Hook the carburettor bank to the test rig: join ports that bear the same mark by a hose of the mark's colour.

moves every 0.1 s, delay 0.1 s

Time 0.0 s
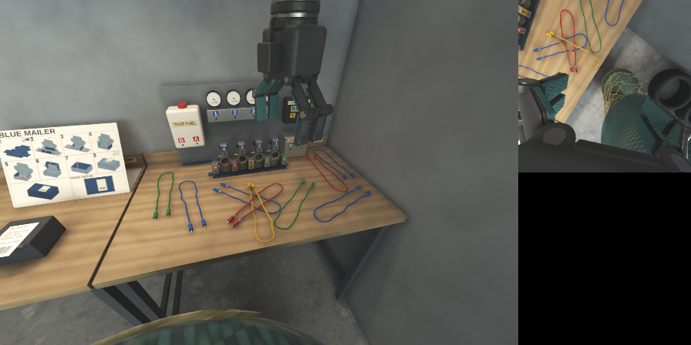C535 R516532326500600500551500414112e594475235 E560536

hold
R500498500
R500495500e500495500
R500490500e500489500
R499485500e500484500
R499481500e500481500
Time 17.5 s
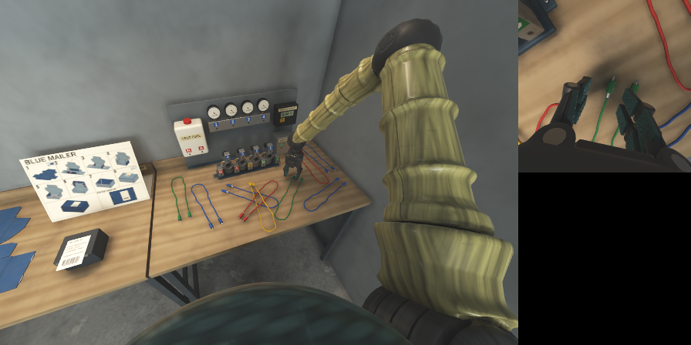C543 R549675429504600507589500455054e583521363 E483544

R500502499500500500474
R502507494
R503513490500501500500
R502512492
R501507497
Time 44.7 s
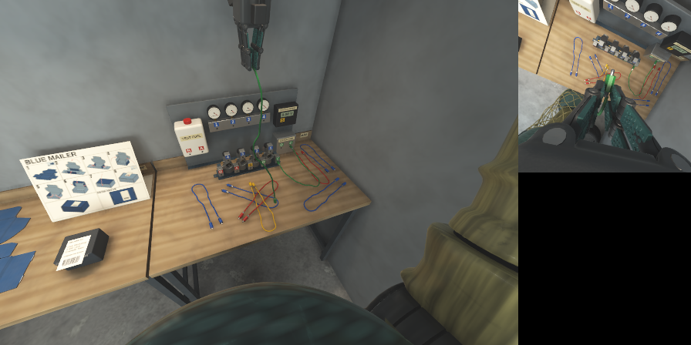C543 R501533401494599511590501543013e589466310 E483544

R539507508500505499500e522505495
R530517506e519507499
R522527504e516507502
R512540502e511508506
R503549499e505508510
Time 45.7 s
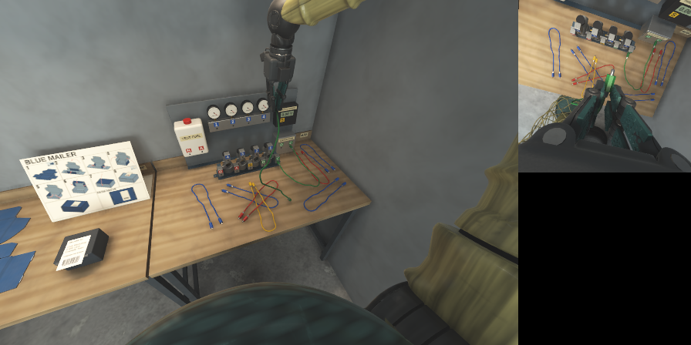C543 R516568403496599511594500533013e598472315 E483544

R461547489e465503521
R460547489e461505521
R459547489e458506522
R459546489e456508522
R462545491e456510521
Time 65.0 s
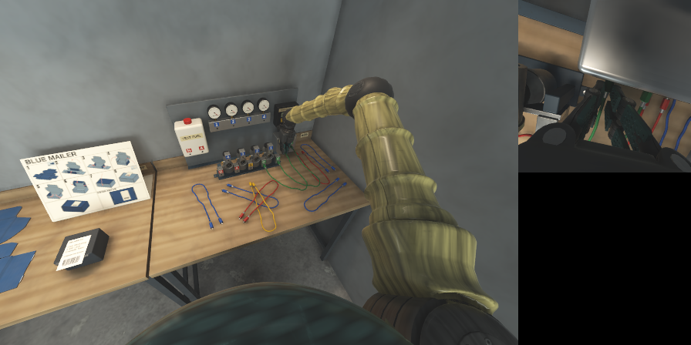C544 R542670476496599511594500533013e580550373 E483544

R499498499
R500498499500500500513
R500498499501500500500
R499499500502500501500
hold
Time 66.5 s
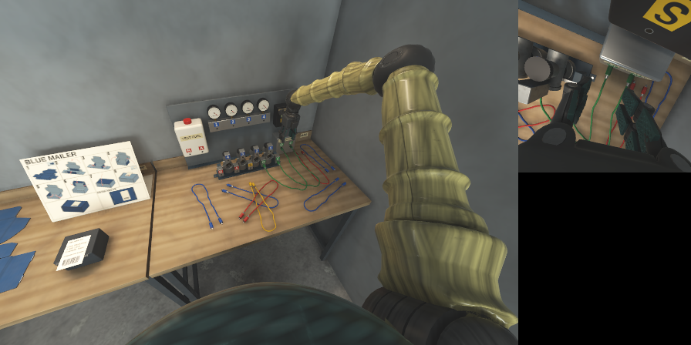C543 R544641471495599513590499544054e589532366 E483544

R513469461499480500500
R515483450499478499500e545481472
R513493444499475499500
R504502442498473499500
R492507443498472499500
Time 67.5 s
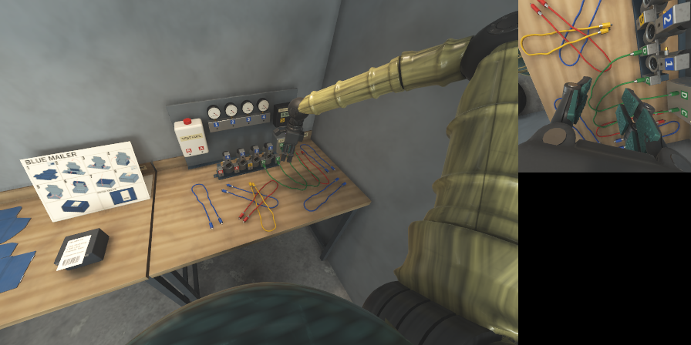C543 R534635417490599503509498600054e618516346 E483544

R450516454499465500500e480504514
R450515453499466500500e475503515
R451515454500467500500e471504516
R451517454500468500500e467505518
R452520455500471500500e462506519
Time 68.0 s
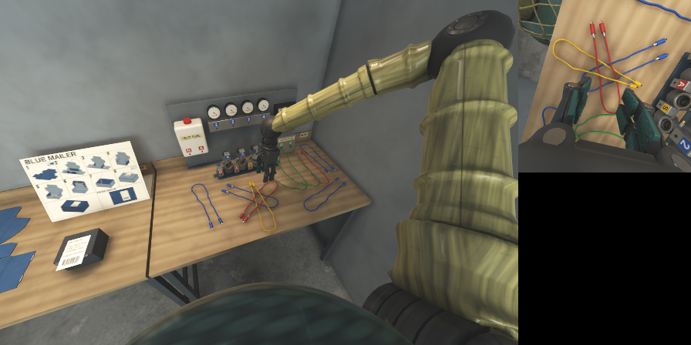C543 R508644392492600497447499585054e605517354 E483544

R457528460500474500500e459511520
R463536466500477500500e458517521
R472545474499480500500e461523521
R480550482499484500500e465528520
R488545489500490500500e473527516
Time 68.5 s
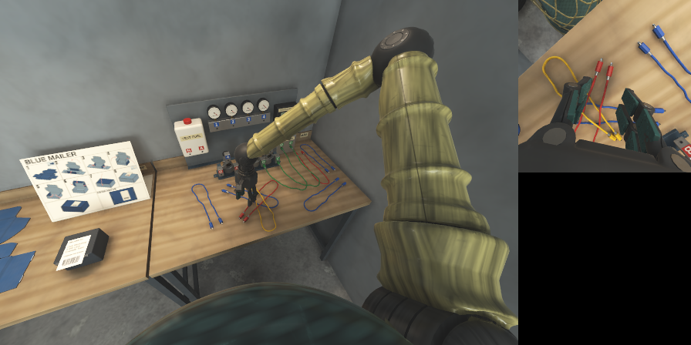C543 R489663373496600493416500554054e583524365 E483544

R493535494500495501500e482521511
R497519497e491512506
Re498504502
hold
hold
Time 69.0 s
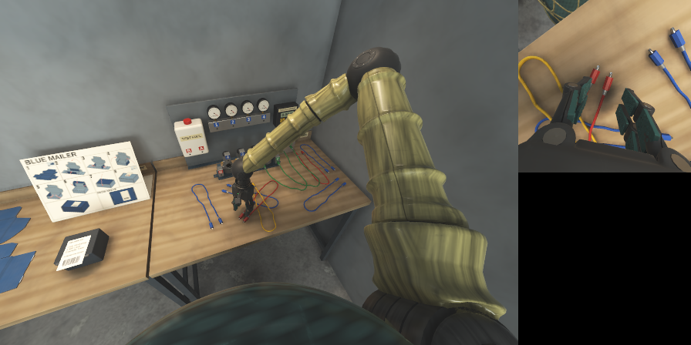C543 R486676371496600493412499548054e574534370 E483544

R502503504500501500471
R504506508500503500500
R505507509500504500500
R504508508500503500500
R502511505
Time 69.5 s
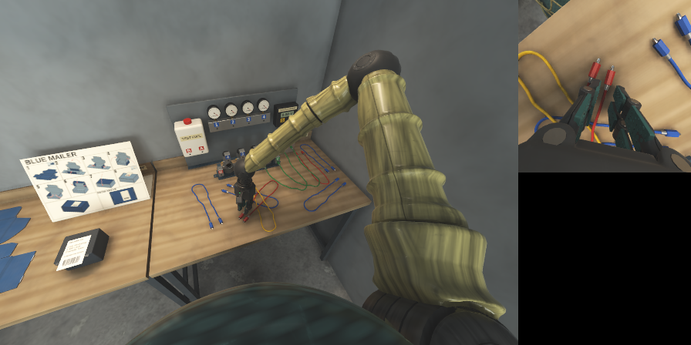C543 R487678374495600493414500551025e575535370 E483544

R500514502
R499513500e496509503
R500509499e497508502
R500504499e499503501
Re499502501
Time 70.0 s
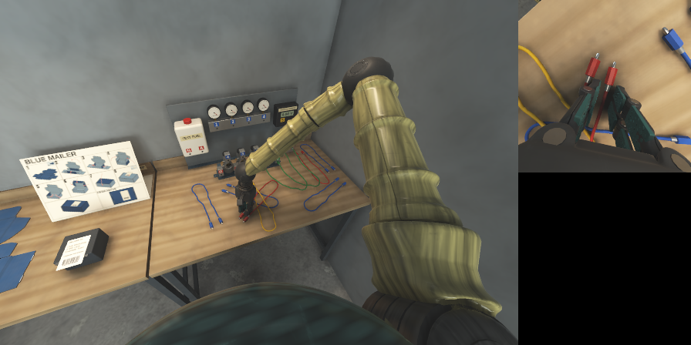C543 R488683375495600493414499552025e573539372 E483544

hold
hold
R498502494
R496501490
R496501491
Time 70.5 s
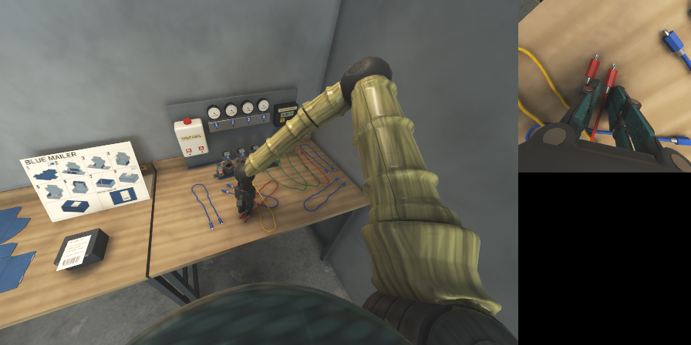C543 R487684374496600494414500552025e572539372 E483544

hold
hold
hold
R500501500500501500475
hold
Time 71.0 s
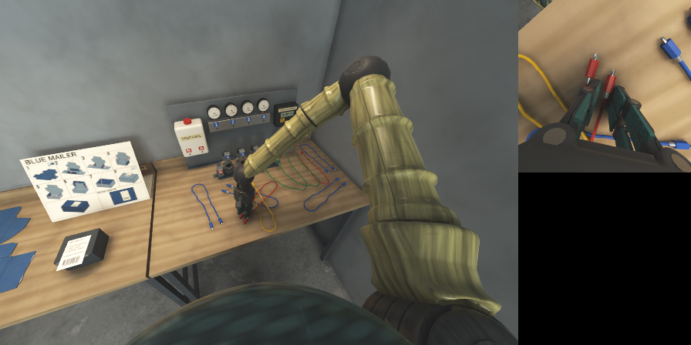C543 R486684372496600493414500552025e571538372 E483544

hold
hold
hold
hold
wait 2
R497487499
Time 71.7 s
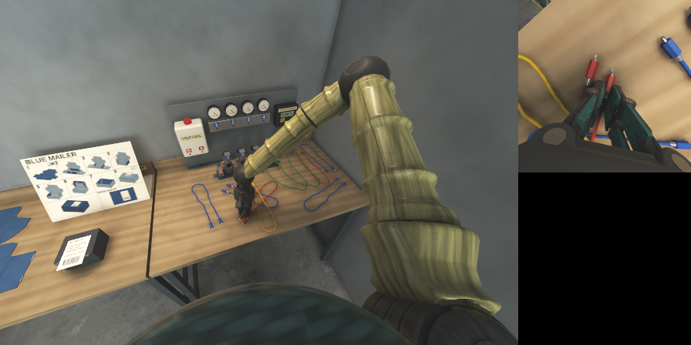C543 R487684372496600493415500552012e571538372 E483544

R491474497e504487495
R475468492
R459470488
R449475486e463489499
R446478485e461493499
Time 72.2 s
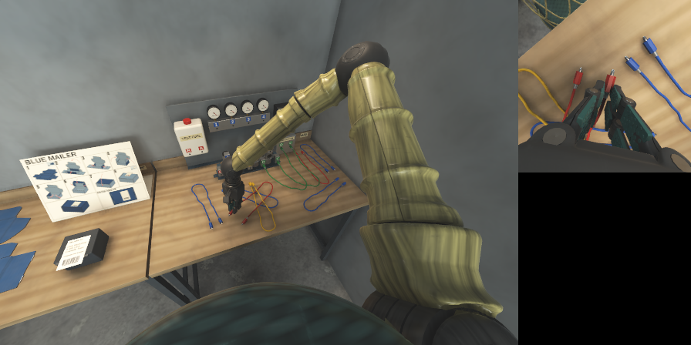C543 R474670369496600494415500552012e566531370 E483544

R449475486e464492497
R455470488
R464462492499504501500
R473455496499510501500e493477490
R485448500500517501500e504470487
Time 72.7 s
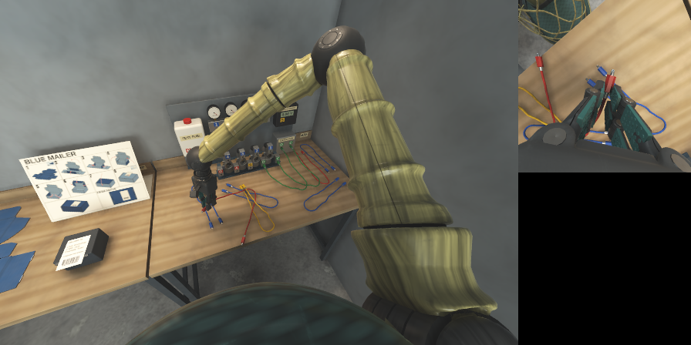C543 R450653362495600493417500556012e549524367 E483544

R494442504500524501500e510463482
R499439506500529500500e514460478
R501440506499533500500
R501441507499536500500
R502442507500536500500e509458470
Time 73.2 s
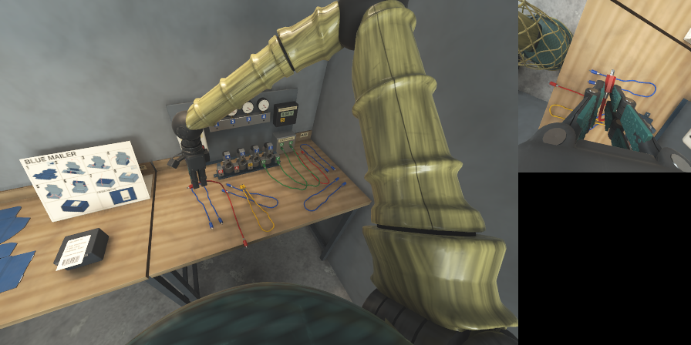C543 R447621365491600496457500590012e554504357 E483544

R502449506500533500500
R501458505500528500500
R501463505500526500500
R501464505500525500500
R501464504500524500500e501478477
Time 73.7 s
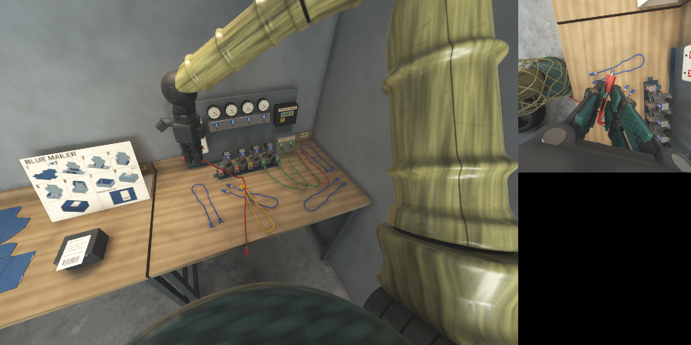C543 R448596368490600502513500599012e557484341 E483544

R501464503500524500500e500479478
R501464504500524500500e498479476
R501464505500524500500
R501464504500523500500
R501463504500522500500
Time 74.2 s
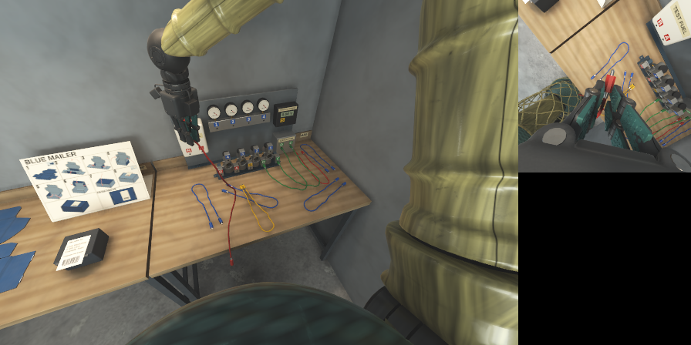C543 R449577371491599506556500583012e557472328 E483544

R501464504500521500500
R501465504500520500500e495485478
R501464504500519500500e496487479
R501464504500518500500e495488480
R501464504500517500500e494489481
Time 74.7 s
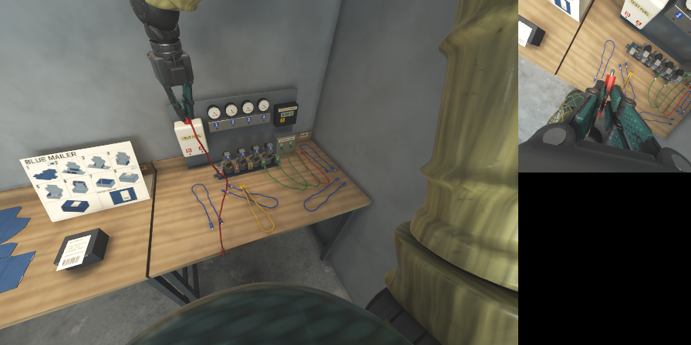C543 R450557373494599508583501556013e555463314 E483544

R502463504500515500500e494490482
R502456505500513499500e496492483
R502450506501510499500e496493485
R501455505500506500500
R501465504500502500500
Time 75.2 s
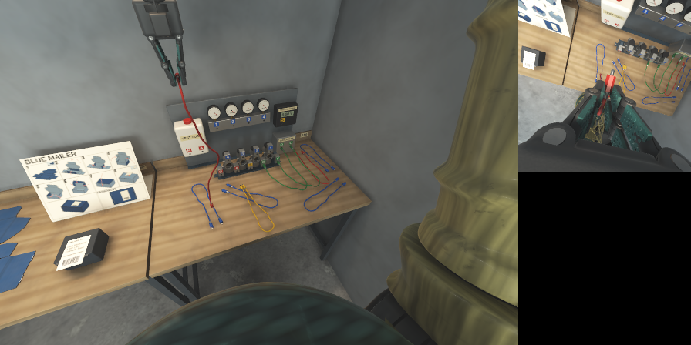C543 R451533376496599510594500534013e552458305 E483544

R501481503
R500495501
hold
hold
hold
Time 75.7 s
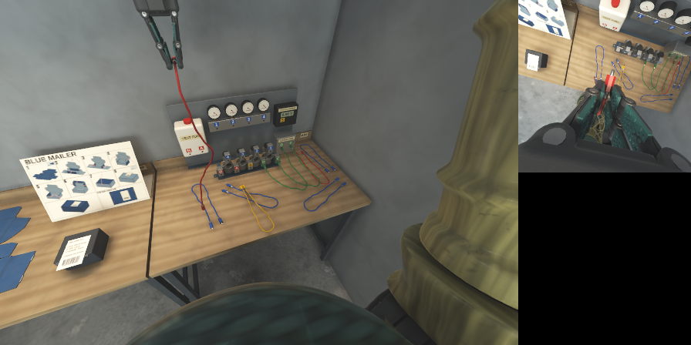C543 R451526377497599510594500533013e552457303 E483544

hold
hold
hold
hold
hold
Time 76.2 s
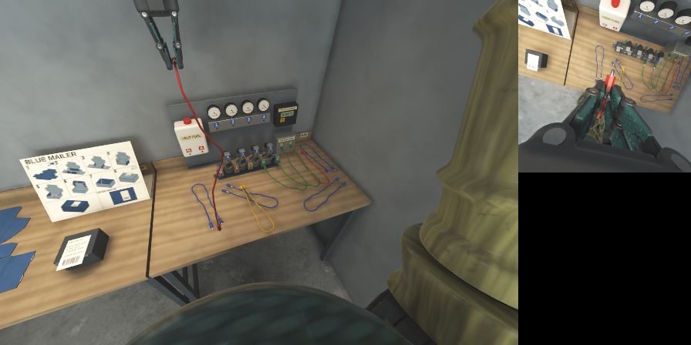C543 R451526377497599510594500533013e552457303 E483544

hold
hold
hold
hold
hold
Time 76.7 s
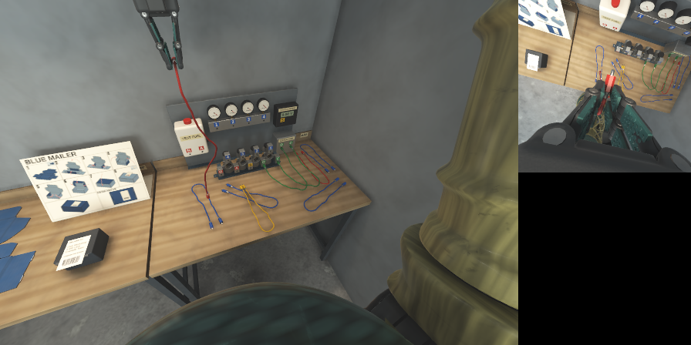C543 R451526377497599510594500533013e552457303 E483544

R499499499
R497499499
R493500499
R489500498
R485500497
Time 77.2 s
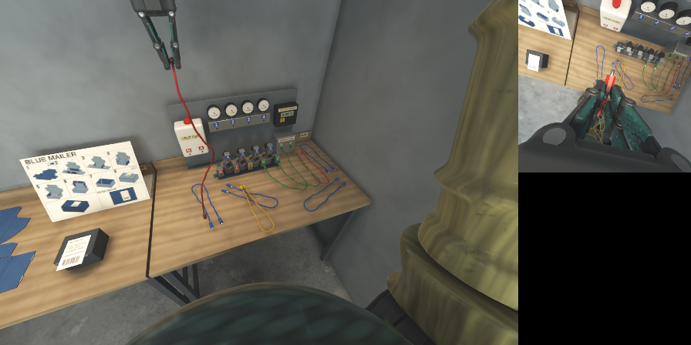C543 R449526376497599510594500533013e551457303 E483544

R482500496
R480503496
R479507496
R479512497e485505506
R481514498
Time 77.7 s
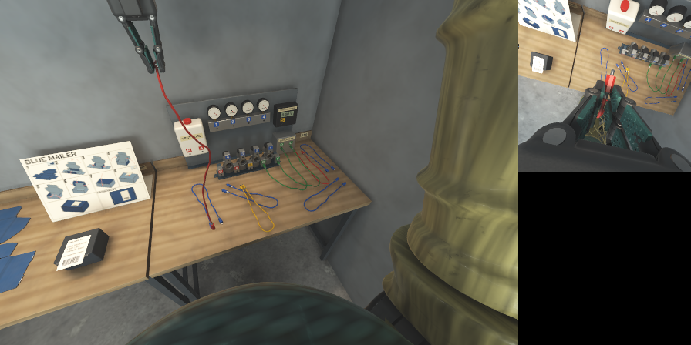C543 R439528374497599510594500533013e542458303 E483544

R484516499
R487519499
R491531500
R495545502
R501554505e497508514
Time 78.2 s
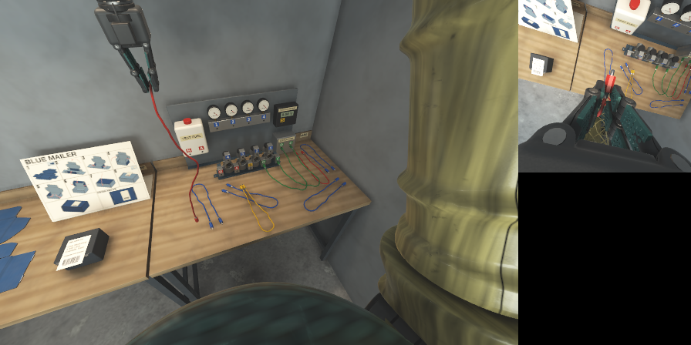C543 R432542374497599510594500533013e535461307 E483544

R508557507e501508516
R517555508501500501500e505507515
R524550509
R530547511
R534547513
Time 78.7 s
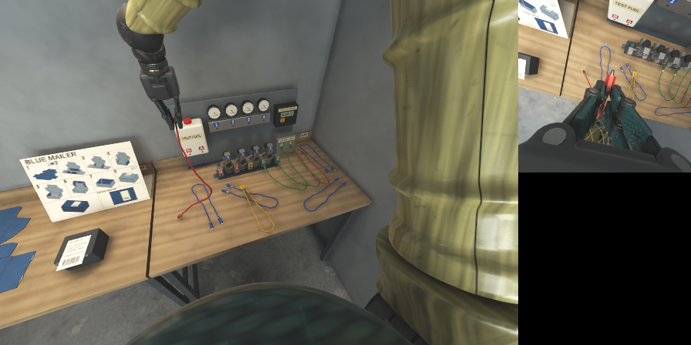C543 R440572379496599511594500533013e536465314 E483544

R537547514
R539548515e515510517
R539547515501500500500e515511519
R539547515e513512518
R537550514e507514519
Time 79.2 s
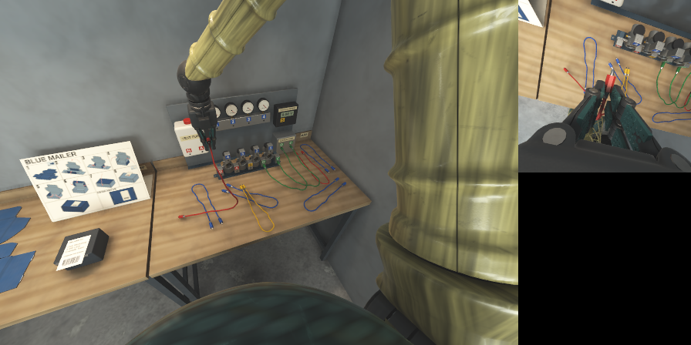C543 R460598387495599512594501533012e543470324 E483544

R531553514e500517522
R519557513e489521524
R507559511501500500500e478526525
R495561509e467530525
R486562508e460534525
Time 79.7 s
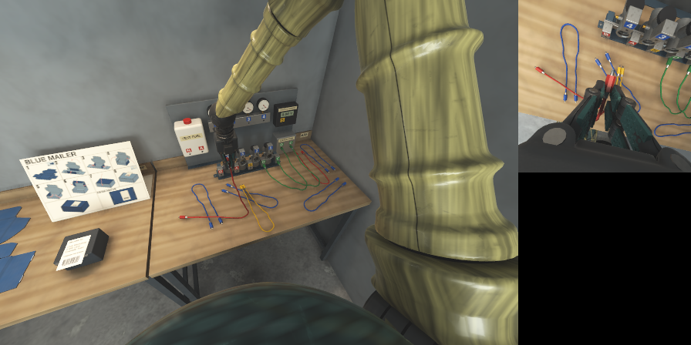C543 R471629394495599512594501533012e541481337 E483544

R481563509e457539524
R480562510501500500500e459542523
R480560514e464545522
R482556518e469547521
R486544519e480540518
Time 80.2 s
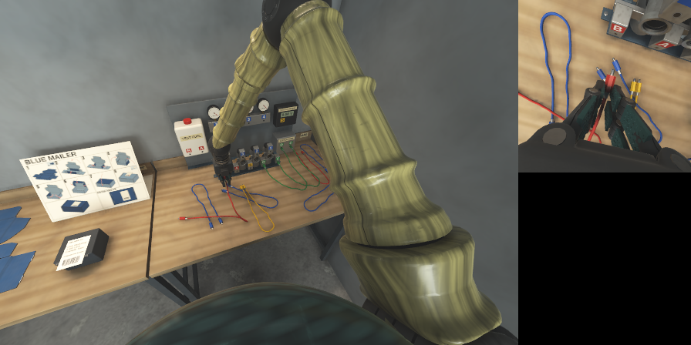C543 R462663400496599512594500533012e520504351 E483544

R490529517e489529513
R495513510e494515506
Re497504501
R498498500501500500500
hold
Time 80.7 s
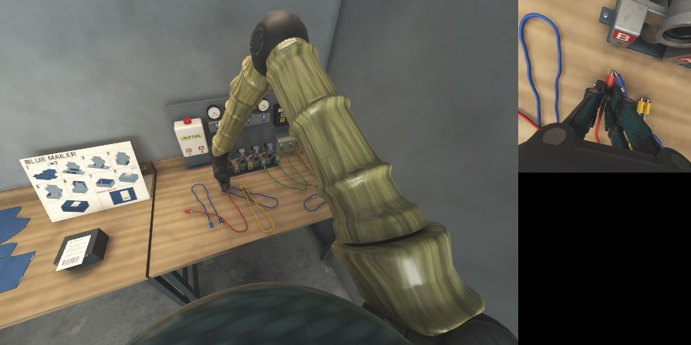C543 R459674406495599513594500533012e515517357 E483544

hold
hold
hold
R496499507
R492500515501500500500
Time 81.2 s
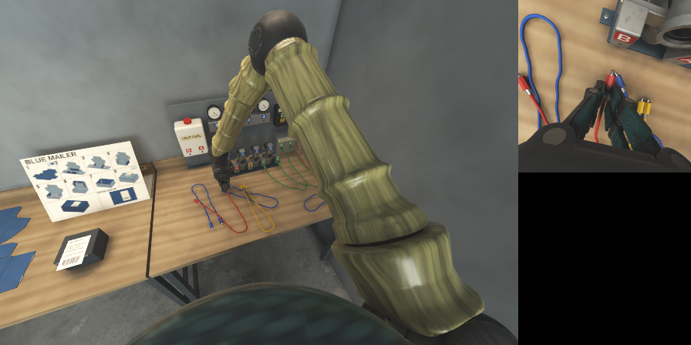C543 R459674407495599513594500533012e514517356 E483544

R493501516e503510506
R494500513
R496499511
R497499508
R497500506
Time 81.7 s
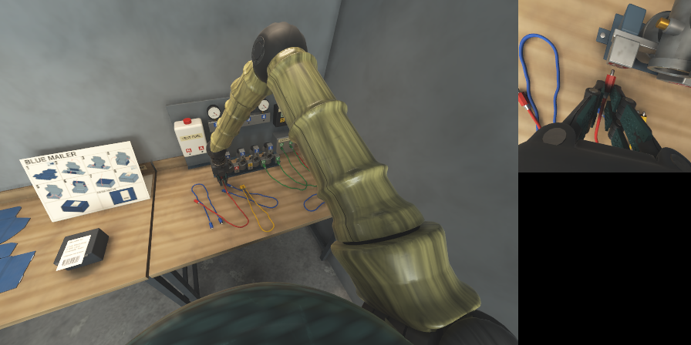C543 R455674414495599514594500533012e515522359 E483544

R498500505
hold
hold
R497498505
R496498508
